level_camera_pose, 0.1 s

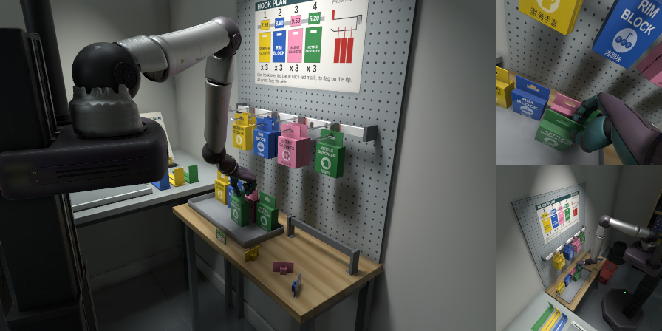R -22 469 1108, -1 97 22, 87 -10 49, 15, tips 15 31 124, 24 62 125, 7 62 125, -10 40 66, -22 39 59. Base. Camera 606, 0 31 95, 100 0 0
R495617527499597522587490549015t500500500i500500500m500500500r500500500l500500500 B500500500

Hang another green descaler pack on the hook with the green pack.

R495617527499597522587490549011t500504500i500496500m500496500l501500500
